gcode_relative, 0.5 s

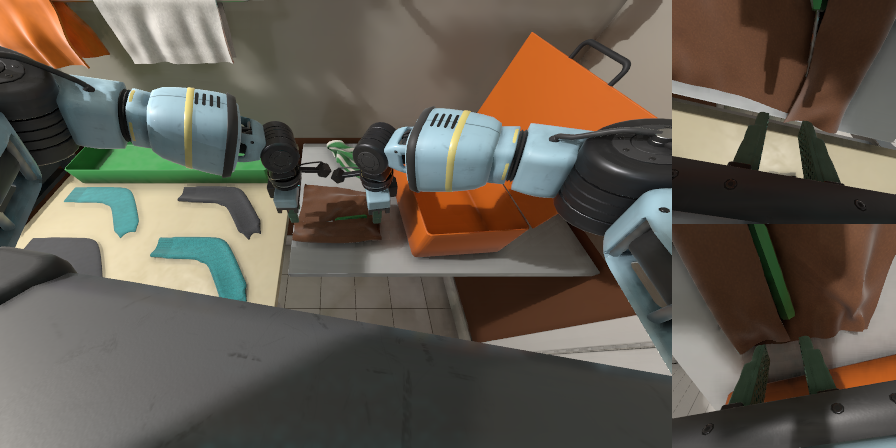R 535 -37 829, 4 -14 -99, 98 19 1, 32. L 504 174 826, 1 0 -100, -98 -18 -1, 32. Base. Head 9 57. Camera 177 11 1308, 53 9 -84, 16 -99 0

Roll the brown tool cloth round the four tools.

T1 G91 G1 X-3.6 Y-0.7 Z-9.8
T2 G91 G1 X-5.7 Y-0.3 Z-9.4
